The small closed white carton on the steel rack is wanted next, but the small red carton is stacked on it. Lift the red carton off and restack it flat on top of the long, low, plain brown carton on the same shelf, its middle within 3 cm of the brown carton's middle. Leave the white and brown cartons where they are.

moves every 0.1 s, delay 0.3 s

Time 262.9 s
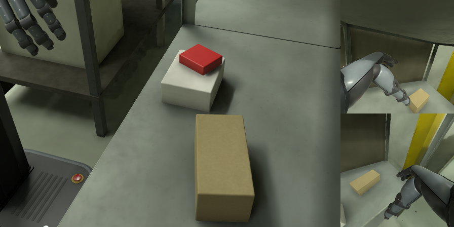C542 R453576393541590511524501403096t517487622i529606624m506607625r482607621e380609419 L516551461497557418410534527096t517513622i529394624m506393625r482393621e444593552

hold
R504502503500499500500
R509506508500497500500
R518511515500494500500
R527515522499491500500
R534518528499489500500
R537519531499488500500e502499499
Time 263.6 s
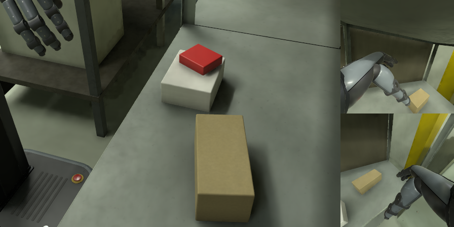C542 R457579396541590513528501404096t517487622i529606623m506607625r482607621e380609420 L516551461497557418410534527096t517513622i529394624m506393625r482393621e444593552

R539519532499488499500e505497482
R539519533499488499500e508494468
R538520532500488500500e513491467
R538520532500487500500e515492482
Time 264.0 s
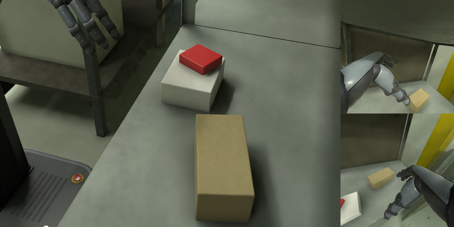C542 R473587410538591518544499410096t517487622i529606623m506607625r482607621e381608418 L516551461497557418410534527096t517513622i529394624m506393625r482393621e444593552

R538520532499487499500e517492490
R538520534499487499500e519490489
R537521534500488500500e521491494
R536523532500490500500e522491500
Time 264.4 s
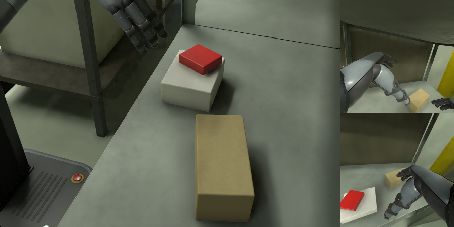C542 R489596424534591523560498420096t517487622i529606623m506607625r482607621e388605408 L516551461497557418410534527096t517513622i529394624m506393625r482393621e444593552

R536525532500493499500e524488498
R535527531e526487501
R532529528e525486501
R528531525e524485499
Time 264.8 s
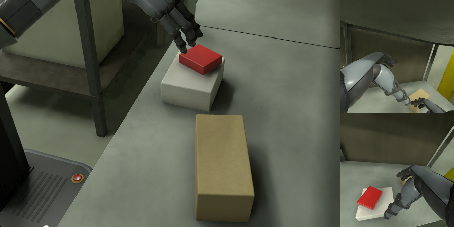C542 R505607439529592527572498430096t517487622i529606623m506607625r482607621e398600407 L516551461497557418410534527096t517513622i529394624m506393625r482393621e444593552

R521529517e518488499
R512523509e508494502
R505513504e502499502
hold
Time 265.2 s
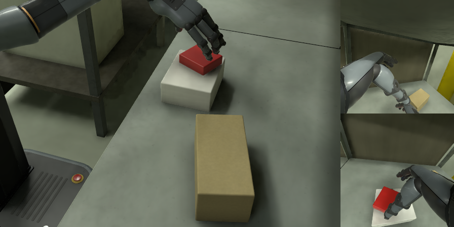C542 R517620450529592527572497431096t517487622i529606623m506607625r482607621e409594407 L516551461497557418410534527096t517513622i529394624m506393625r482393621e444593552

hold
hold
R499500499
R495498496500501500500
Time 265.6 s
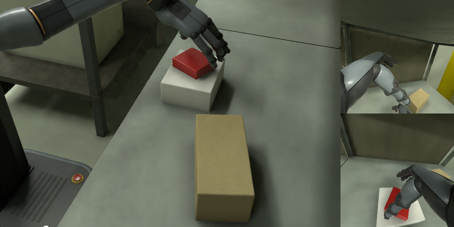C542 R518624451530591527572497431096t517487622i529606623m506607625r482607621e409594408 L516551461497557418410534527096t517513622i529394624m506393625r482393621e444593552

R491497492
R489502491500501500500
R490510492500502500500
R494518496
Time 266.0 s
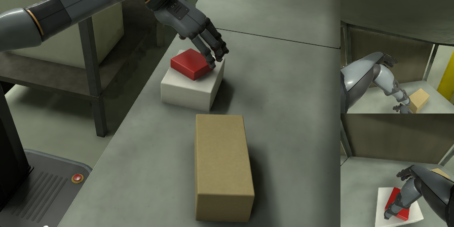C542 R516623449530591527571497430096t517487622i529606623m506607625r482607621e407595407 L516551461497557418410534527096t517513622i529394624m506393625r482393621e444593552

R500521500
R502518501
R501512501
R499506500
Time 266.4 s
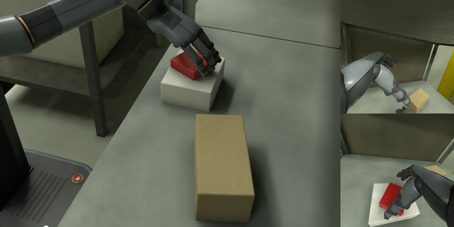C542 R514630447531591527570497429096t517487622i529606623m506607625r482607621e404597406 L516551461497557418410534527096t517513622i529394624m506393625r482393621e444593552

R499502500
hold
Rt500502501i500498501m500497500r500497500
Rt500508502i499492501m500492500r501492500
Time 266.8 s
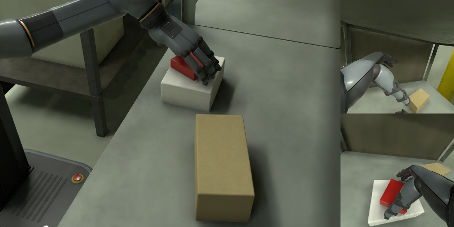C542 R514633447531591527570497429096t517487622i529606623m506607625r482607621e403597407 L516551461497557418410534527096t517513622i529394624m506393625r482393621e444593552

Rt500511501i499489501m500488500r501488500
Rt500510501i499488500m500488500r501488500
Rt500512500i499489500m500488500r501488500
R500500500t500504500i500498500m500499500r501493500
Rt500510501i500497501m500501500r500497500
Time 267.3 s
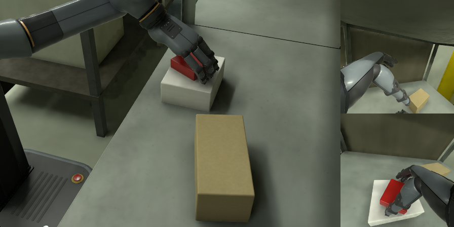C542 R514633447531591526570497429083t517497624i528596625m506597625r483597621e403597407 L516551461497557418410534527096t517513622i529394624m506393625r482393621e444593552

Rt501517501i500494501m500499500r500499500
R500499500t500517501i499492501m500497500
R500494500t500517501i499489501m500495500r500498500
R500488499
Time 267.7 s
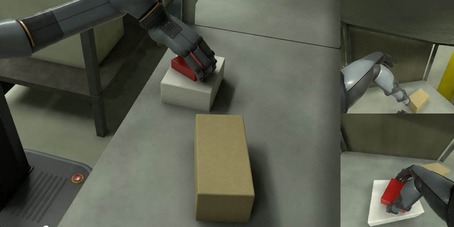C542 R514633447531591526570497429076t517501624i528593625m506593625r483592621e404597407 L516551461497557418410534527096t517513622i529394624m506393625r482393621e444593552

R501481496i499490500e504495494
R501476493t501517500e505494492
R501479492t502517500e503495493
R500487493
